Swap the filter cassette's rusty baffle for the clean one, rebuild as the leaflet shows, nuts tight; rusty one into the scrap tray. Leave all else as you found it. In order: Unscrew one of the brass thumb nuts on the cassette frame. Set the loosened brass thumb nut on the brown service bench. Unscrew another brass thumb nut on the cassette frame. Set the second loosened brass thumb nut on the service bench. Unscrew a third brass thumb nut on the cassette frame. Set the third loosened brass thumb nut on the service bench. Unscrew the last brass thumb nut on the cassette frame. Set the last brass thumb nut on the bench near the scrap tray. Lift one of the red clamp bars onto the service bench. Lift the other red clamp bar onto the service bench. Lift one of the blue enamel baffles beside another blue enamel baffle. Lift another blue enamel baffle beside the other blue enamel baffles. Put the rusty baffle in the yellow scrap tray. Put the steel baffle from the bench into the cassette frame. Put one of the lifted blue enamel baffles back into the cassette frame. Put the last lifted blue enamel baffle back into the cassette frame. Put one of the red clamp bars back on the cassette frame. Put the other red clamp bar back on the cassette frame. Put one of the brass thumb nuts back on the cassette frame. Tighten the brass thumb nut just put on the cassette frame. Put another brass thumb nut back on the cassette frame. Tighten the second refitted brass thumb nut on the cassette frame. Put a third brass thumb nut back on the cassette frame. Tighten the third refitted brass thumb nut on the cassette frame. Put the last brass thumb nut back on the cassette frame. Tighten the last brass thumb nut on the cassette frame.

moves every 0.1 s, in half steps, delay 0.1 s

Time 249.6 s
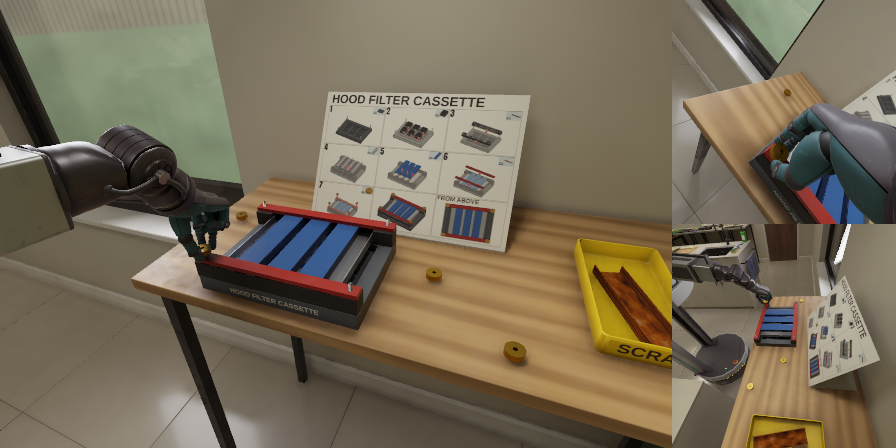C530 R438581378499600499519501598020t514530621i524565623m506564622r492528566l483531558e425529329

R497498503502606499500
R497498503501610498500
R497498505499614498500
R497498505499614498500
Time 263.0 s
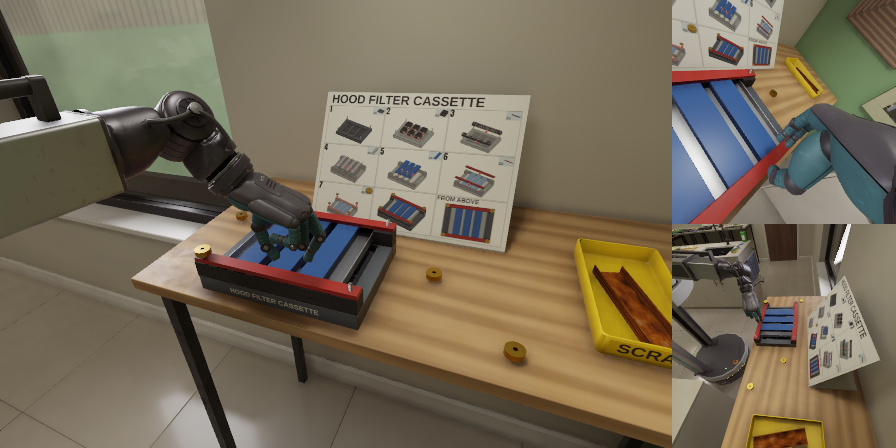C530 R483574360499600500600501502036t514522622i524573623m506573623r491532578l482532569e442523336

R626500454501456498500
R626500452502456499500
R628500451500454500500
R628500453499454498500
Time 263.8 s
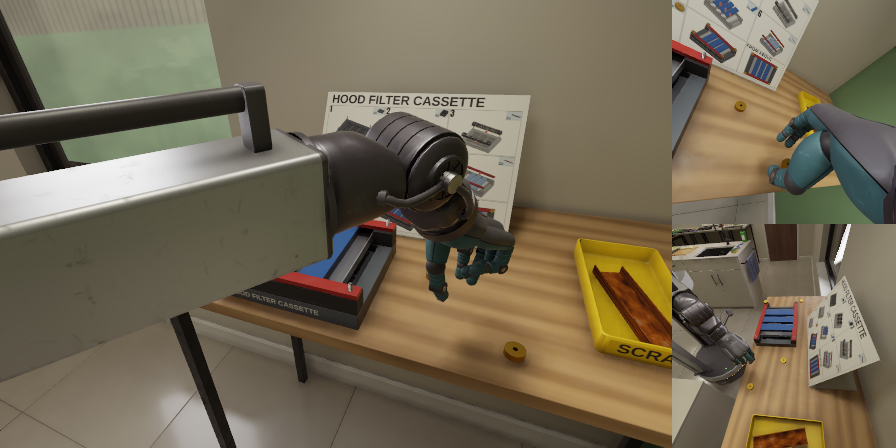C530 R539574338500600500575500566036t514522622i524573623m506573623r491532578l482532570e498523305

R566528476500466500500
R540552485499468498500
R517562493499472498500
R506554498500480500500
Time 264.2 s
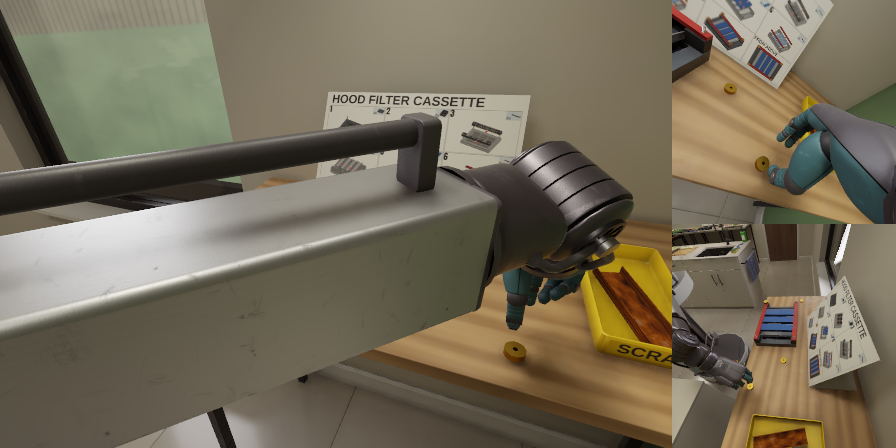C530 R553579332500600500556500583036t514522622i524573623m506573623r491532578l482532570e519529297

R501538502500486500500
R499516502
hold
hold
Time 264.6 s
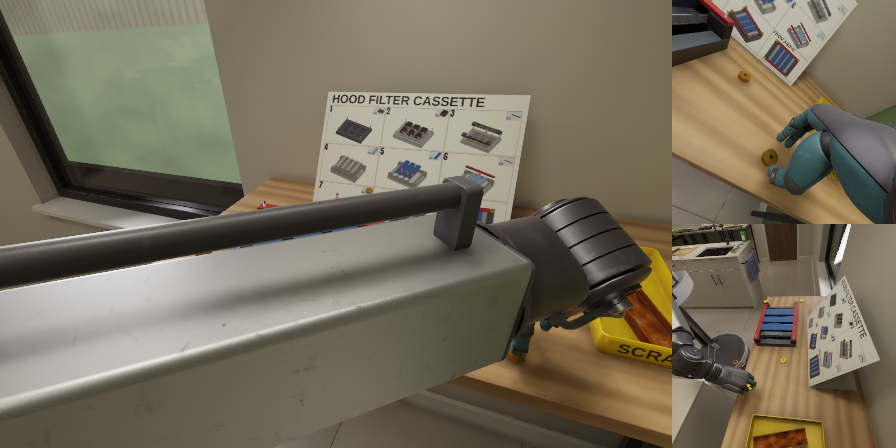C530 R555589332500600500544500590036t514522622i524573623m506573623r491532578l482532570e523536296

hold
hold
R497498503
hold
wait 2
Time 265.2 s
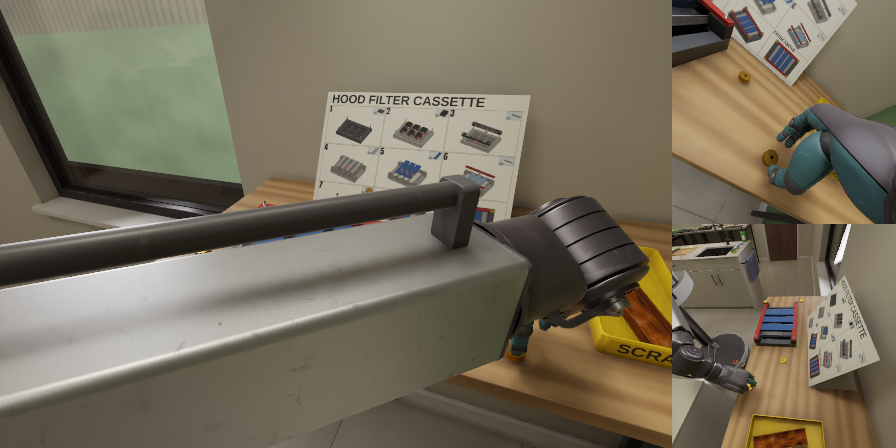C530 R555589332500600500544500590036t514522622i524573623m506573623r491532578l482532570e523536296

R503512503
R505524505
R506530507
R503532505t501501500i500496500m500498500
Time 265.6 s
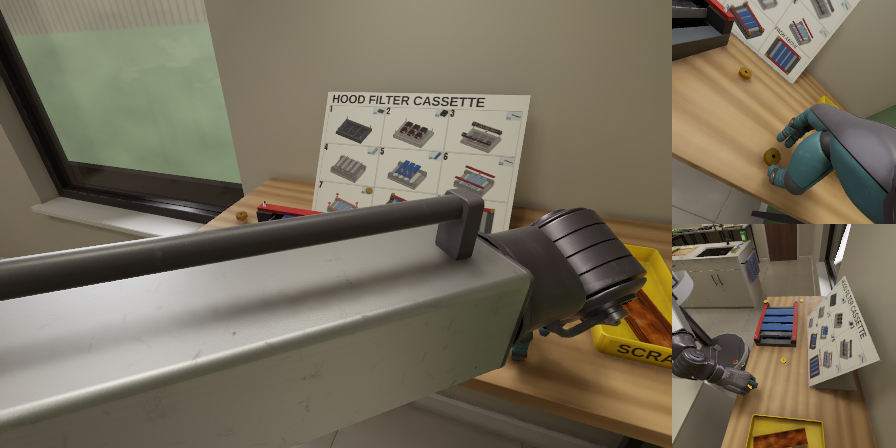C530 R556593332500600500544500590036t514522622i524573623m506573623r491532578l482532570e524539296

R501530504t501505500i500493500m500495500
R501522502t500508500i500493500m500492500
R499510502t500510500i500493499m500495500
Rt500504500m500495500
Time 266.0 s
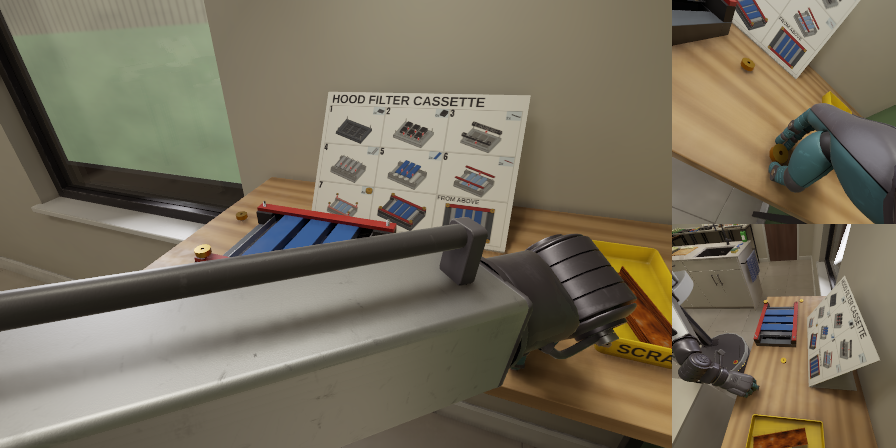C530 R556599333500600500544500590025t515527622i524566623m506567623r491532578l482532570e524544297

Rt500500499m500499500
Rt501505498i499495499m500497499r500499498l501500499
Rt502510496i499494499m500496498r500499496l502499496
Rt502512497i499494499m500496498
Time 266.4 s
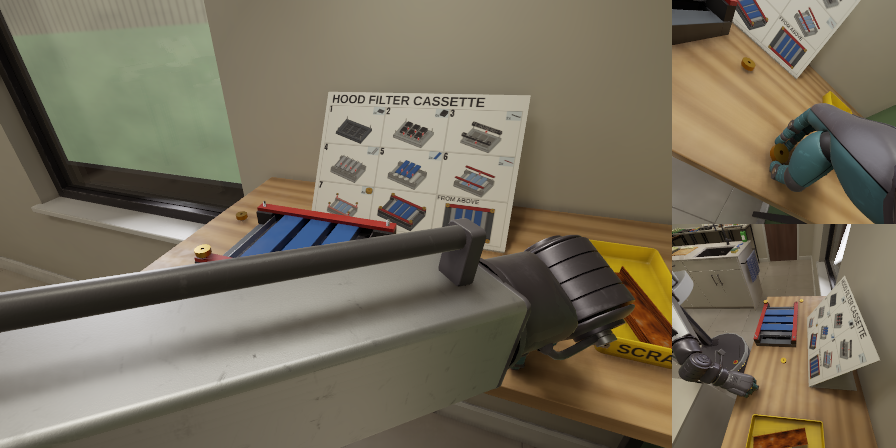C530 R556599333500600500544500590022t515528622i524565623m506565623r491531578l482532569e524545297

R498496501500498500500i499493499m500496498r500499496l502499496
R498484501500494500500i499492499r500499496l501499496
R501464502500486500500t501506498i499494499m500497499r500499496l501499496
R501434502498464501500r500499496l501499496
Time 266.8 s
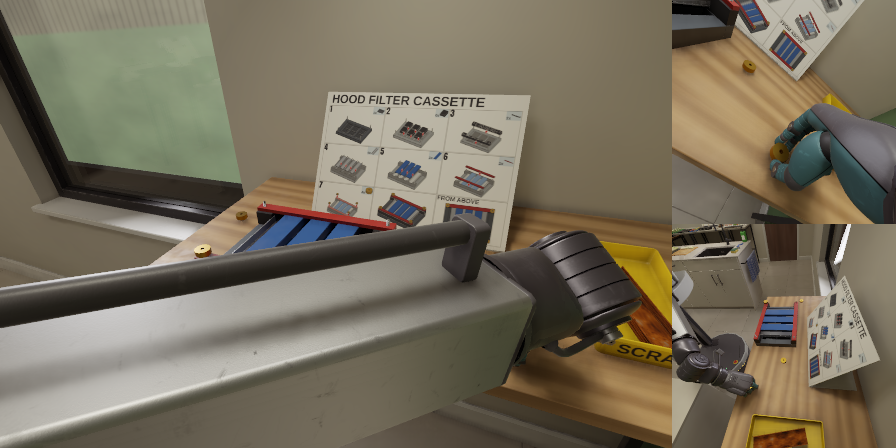C530 R556597333500600500542500591020t515529621i524565623m506564622r491530574l483531564e525543297

R497410503498444501500m500498500r500499496l501500497
R489410505500444500500t501509498r500499496
R477424508500450500500t501511497i499494499m500497499r500499496l500501498
R455450516499448502500t501512497r500499496
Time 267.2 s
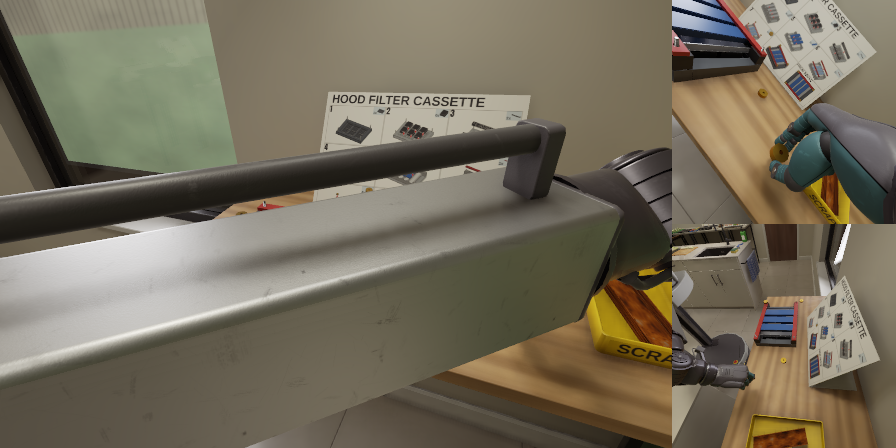C530 R555579333501600500505500600021t515528621i524564623m506564623r492529569l484530560e533529296

R432472526499440502500r500500496l500501498
R406488535500426500500i499493499r500500496
R385496541500412500500
R372498547499404502500
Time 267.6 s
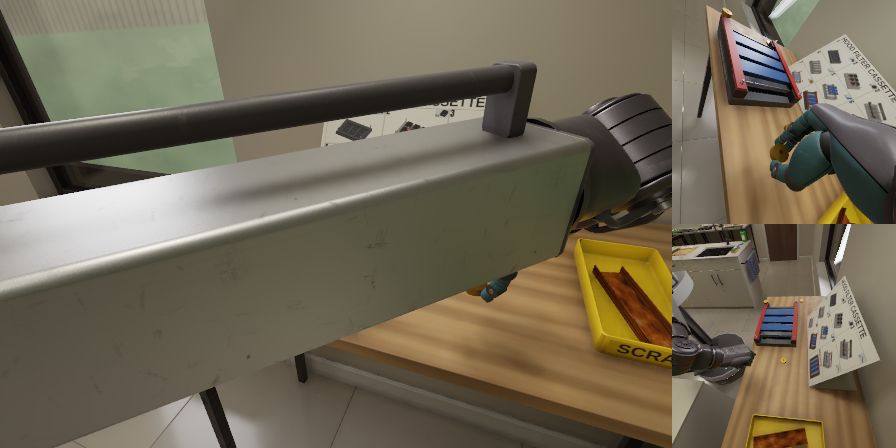C530 R538573339501600501455500589020t515529622i524564623m506564622r492529566l483531557e532522303

R370498547497404503500
R375498544499410502500
R387500541499420502500
R415500531498442501500
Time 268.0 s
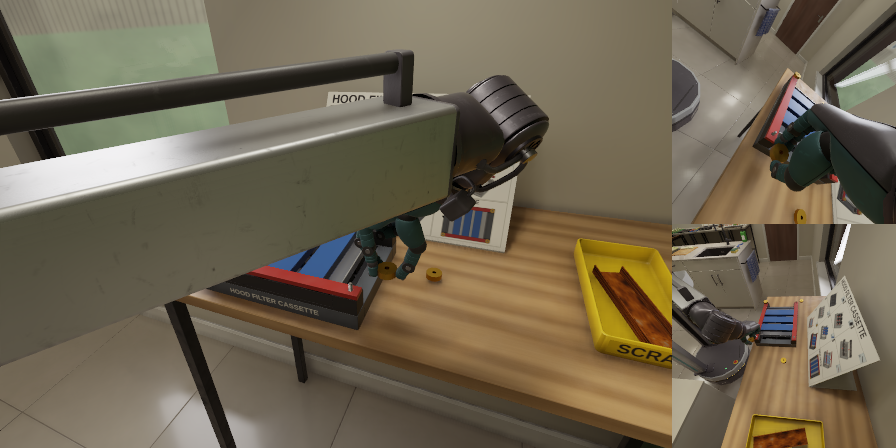C530 R511573348501600501408500540020t515529622i524564623m506564622r492528565l483531557e519522324

R447500518498464501500
R473500509499482502500
Rt502509497i499494499r500500497
Rt502507498i499495499m500499499
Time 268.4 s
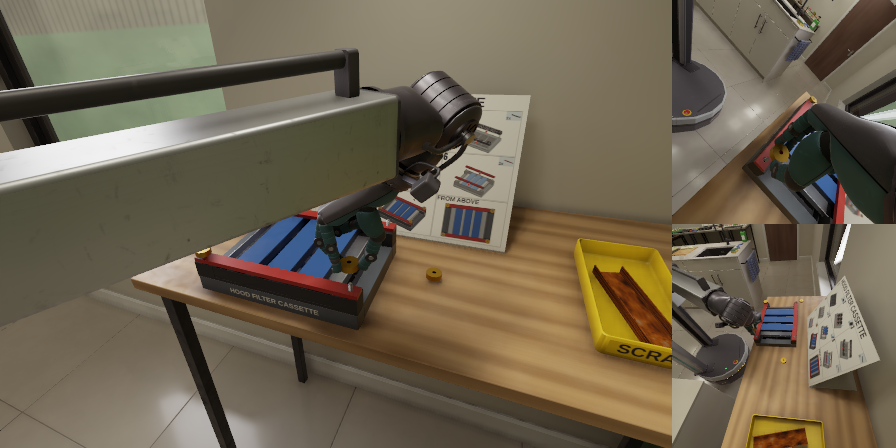C530 R501573352500600500401500517020t515529622i524564623m506564622r492528565l483531557e509522336

Rr500501498
Rt501508498
R498508501
R498518501
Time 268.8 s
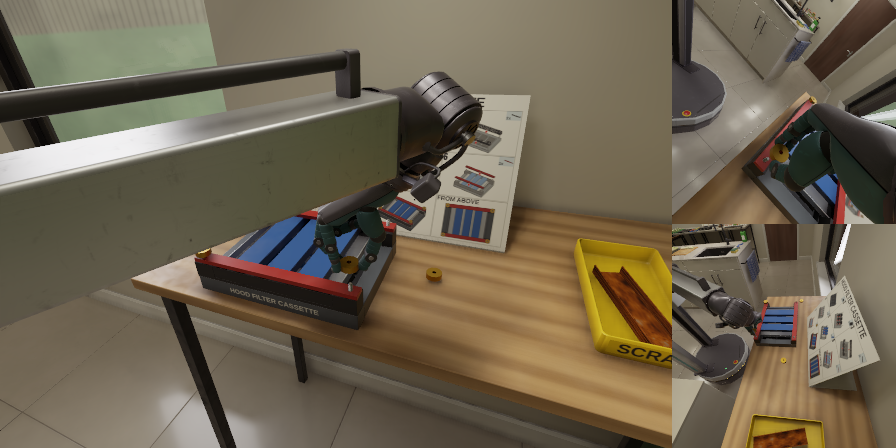C530 R501573352500600500401500517021t515528622i524564623m506564622r492529564l483531557e509522336

R499524502
R501526502
R501522502
R498516501
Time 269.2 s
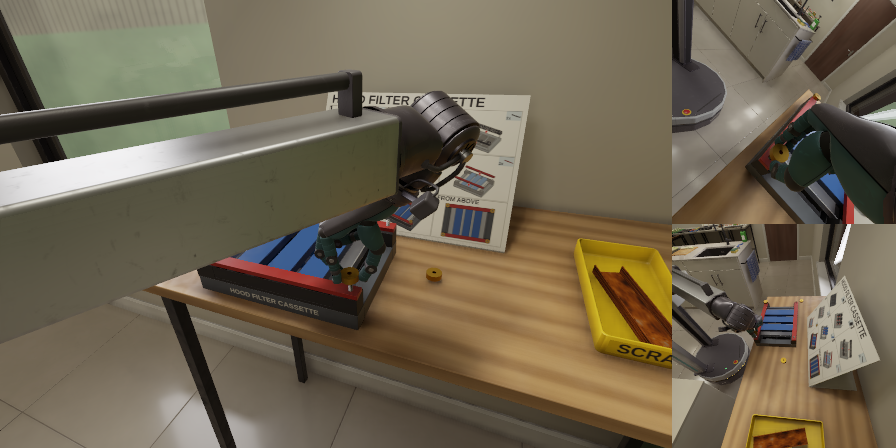C530 R501578352500600500401500517021t515528622i524564623m506564622r492529564l483531557e509526336

hold
hold
hold
R501504502
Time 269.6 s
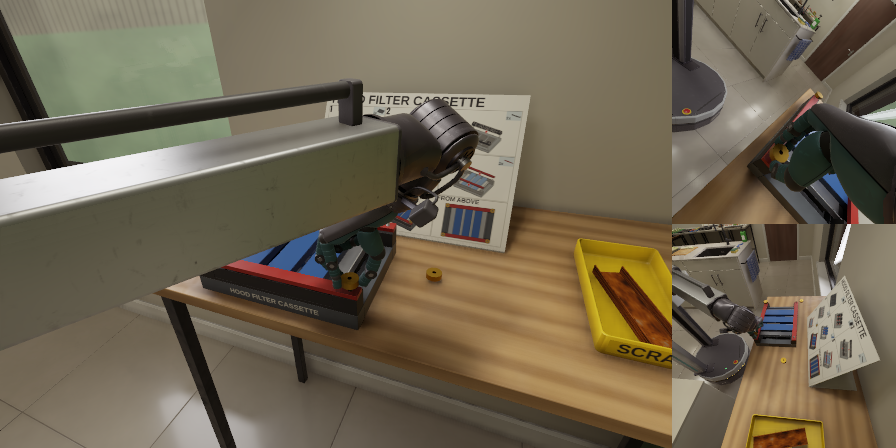C530 R501580352500600500401500517021t515528622i524564623m506564622r492529564l483531557e509528336

R501510502500508500500
R500508500500548500500
R498502501500592500500
R498502501502612499500t502509497
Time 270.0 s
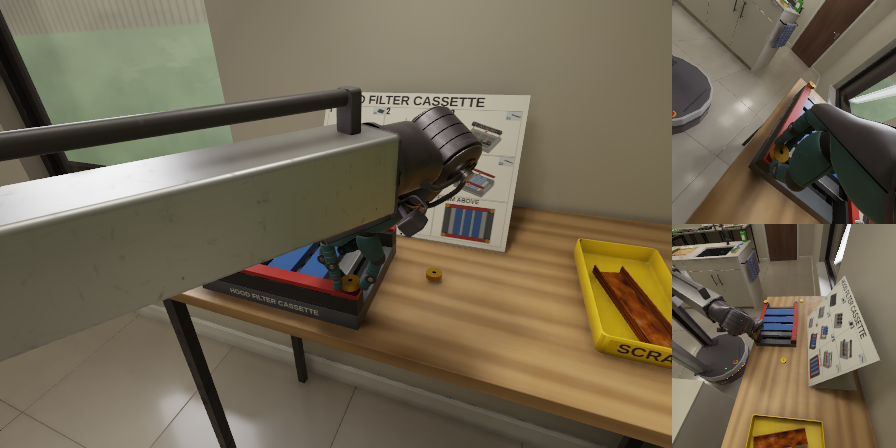C530 R501581352500600500409500541021t514528622i524564623m507564622r492529564l483531557e509529332

R500502500502616499500t503511497i499494499m499498500
R500502500502616499500t504512497m499497500
R498502501502616499500
R498502501501616498500
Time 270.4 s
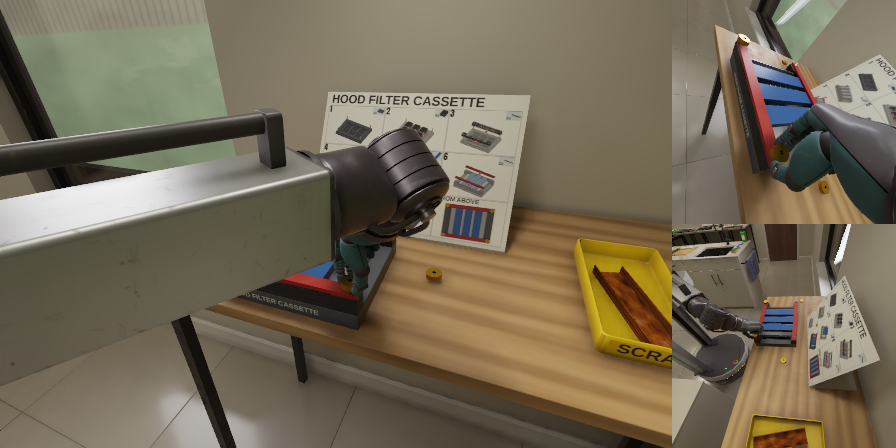C530 R502581351499600499474500596020t514529621i524564623m506564622r492529564l483531557e495529314

R498502501501616498500
R496500501501612498500
R496500501501608498500
R497500503501606498500
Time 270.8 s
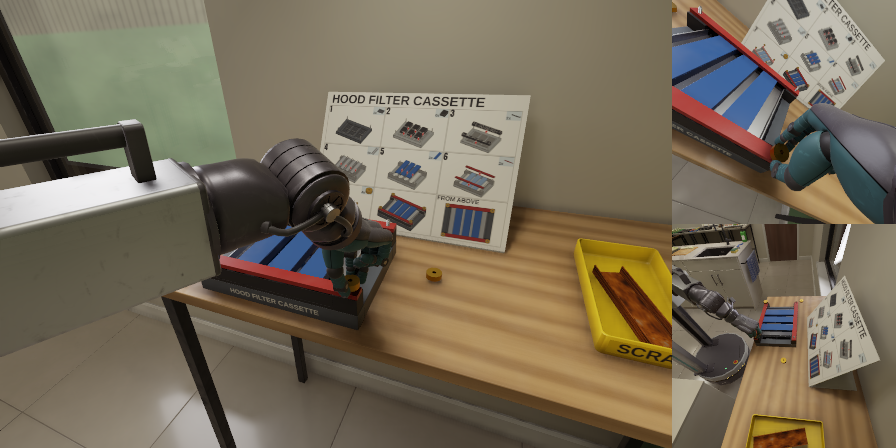C530 R502581351499600499556501583020t515529622i524564623m506564623r492529564l483531557e472529310

R497500503501604498500
R497500503499608498500
R497500503499614498500
R499500504499616498500i499492498
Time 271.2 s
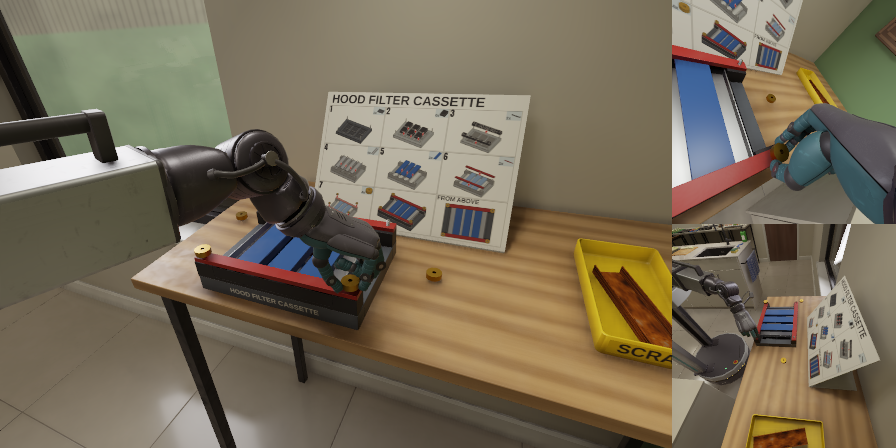C530 R501581351499600500599501515020t515530622i524565623m506565623r492529564l483531557e459529323

R499500504500616500500
R499500504500616500500
R499502504498616501500
R501502502498618501500
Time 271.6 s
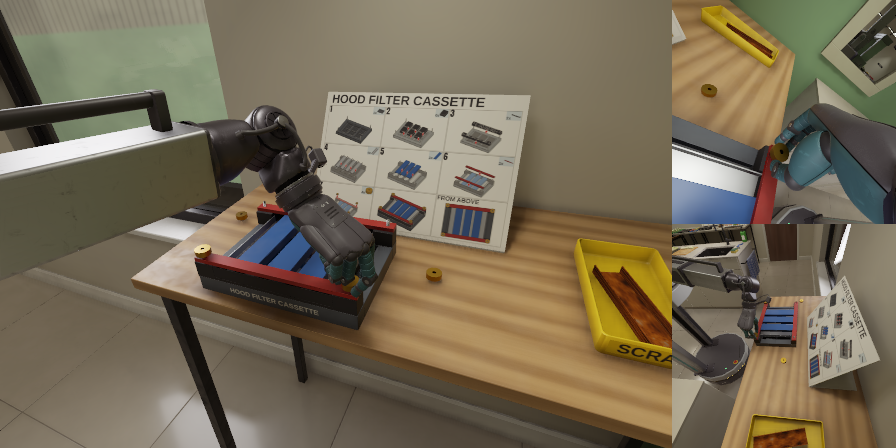C530 R501581351500600502581501442020t515529622i524565623m506564623r492529564l483531557e461529344

R501500502498616501500t502510497
R501500502497584503500t501505498i499496499m500498499r500500499
R501500502499538502500t500501500i500501500m500501500r500500501l501500500
R500500500498480501500t501500500r499500500l499500500
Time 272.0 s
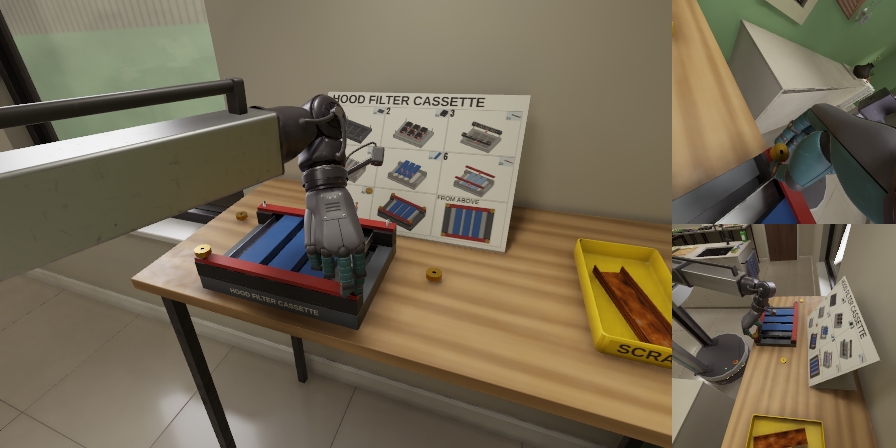C530 R501581351500600500514500401021t514529622i524565623m506564623r492529564l483531557e477529359

R498500501498424501500t501499500i500501500m500501500r500500499l499500500
R498500501498394501500i500501500m500501500r500500499l500500501
R498500501500384500500t500498500i500502500m500502500l501500500
R500500500499384498500t500495500i500505500m500506500r500500502l501500502
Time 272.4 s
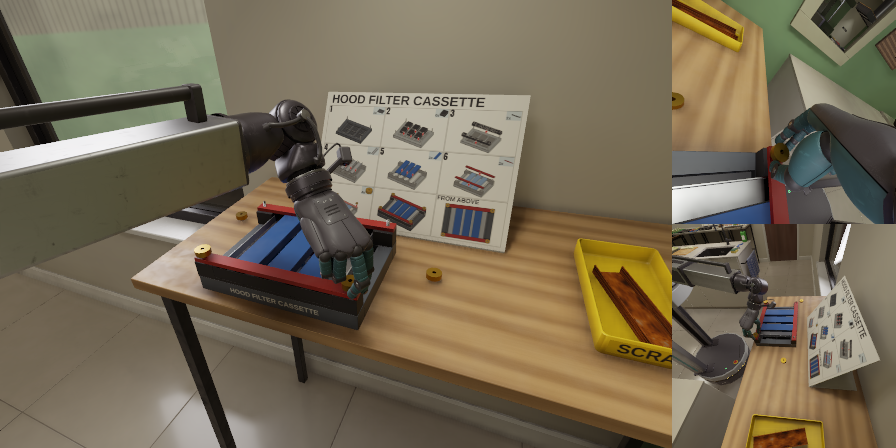C530 R501581351499600500566501425024t515528622i524567623m506566623r492529564l482531557e467529353

R500500500499384498500r499501505l501499505
R500498500499384498500t500498500i499503500r499501506l500499507
R498498501502384499500m501501500l500500506
R500500500502388499500r500500506l500501505
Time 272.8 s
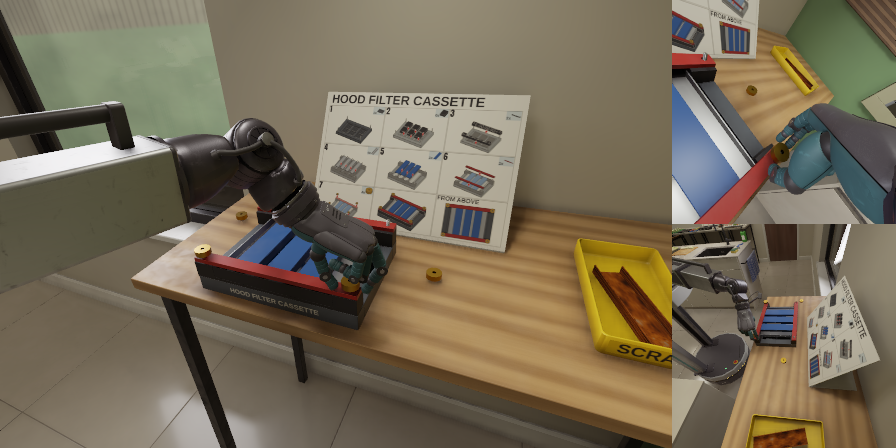C530 R501581351499600499600501504033t515524622i524572623m506572623r492530570l483530562e457529331

R502500499501392498500r500500505
R502500501502394499500r500501504
R502500501502394499500r500501503l500501502
R502498501502394499500l499501505
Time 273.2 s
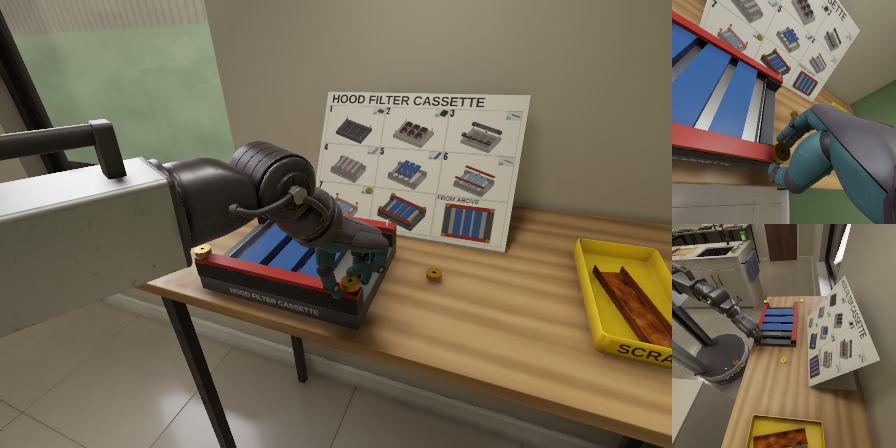C530 R501582351500600498565501576033t515524622i524572623m507572623r492530576l483531565e465529314

R502500501501390502500r500501502
R501500504501386502500l500501504
R502500506501384502500
R501500504501384504500
